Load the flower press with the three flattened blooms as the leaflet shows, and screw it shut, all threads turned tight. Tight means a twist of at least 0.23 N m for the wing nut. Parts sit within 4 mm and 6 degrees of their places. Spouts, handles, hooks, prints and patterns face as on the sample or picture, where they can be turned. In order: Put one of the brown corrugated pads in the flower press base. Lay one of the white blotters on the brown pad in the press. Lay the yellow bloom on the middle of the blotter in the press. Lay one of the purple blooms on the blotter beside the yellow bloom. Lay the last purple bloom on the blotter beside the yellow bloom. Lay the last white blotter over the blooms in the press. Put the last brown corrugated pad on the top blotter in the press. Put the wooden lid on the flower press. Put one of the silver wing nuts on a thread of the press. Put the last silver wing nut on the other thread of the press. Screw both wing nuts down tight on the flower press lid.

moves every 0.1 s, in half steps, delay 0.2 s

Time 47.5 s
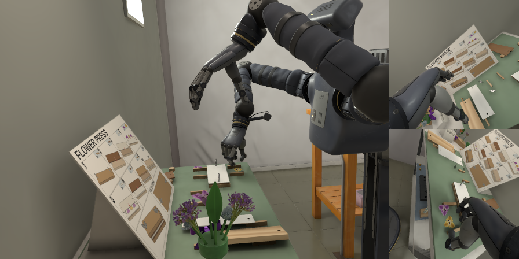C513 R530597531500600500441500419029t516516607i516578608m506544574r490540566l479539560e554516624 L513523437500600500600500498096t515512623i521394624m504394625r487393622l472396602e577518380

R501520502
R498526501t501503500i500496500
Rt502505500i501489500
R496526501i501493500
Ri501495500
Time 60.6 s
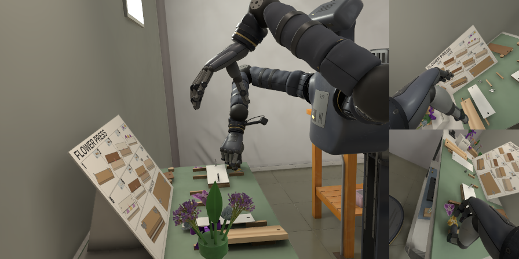C513 R530601530499600500460500408011t516528602i518566607m506543571r490540563l479539557e554520624 L514523437500600500600500498096t515512623i521394624m504394625r487393622l472396602e577518380

R500514500t502498506
R500504500t502497506
R500490500499500498500
R500472500t502496505
R501454502e514468507
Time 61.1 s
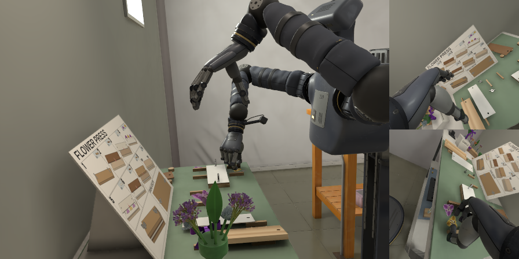C513 R529600530500600500460500408012t517528606i518567608m506544574r490540566l479539560e554519624 L513524437500600500600500498096t515512623i521394624m504394625r487393622l472396602e577518380

R501448502t500500499e515464504
R500450500t499501497e515468504
R500460500t499502497
R500472500t499501498
R500486500
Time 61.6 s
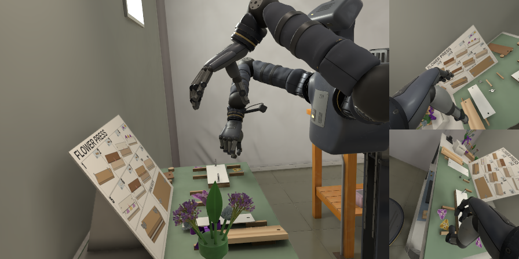C513 R529588530500600500460500408014t518526608i518567608m506544574r490540566l479539560e557512625 L513523437500600500600500498096t515512623i521394624m504394625r487393622l472396602e577518380

hold
hold
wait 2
B496500500
B484500500
B470500500
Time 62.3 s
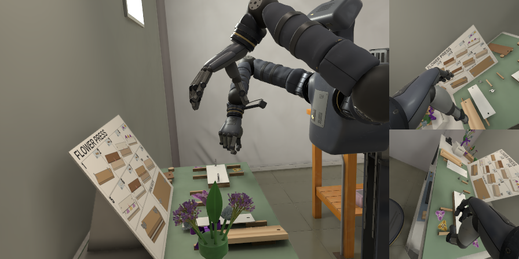C513 R529585530500600500460500408013t517527607i518567608m506544574r490540566l479539560e558510626 L513523437500600500600500498096t515512623i521394624m504394625r487393622l472396602e577518380

B464500500
B469500500
B483500500
hold
hold
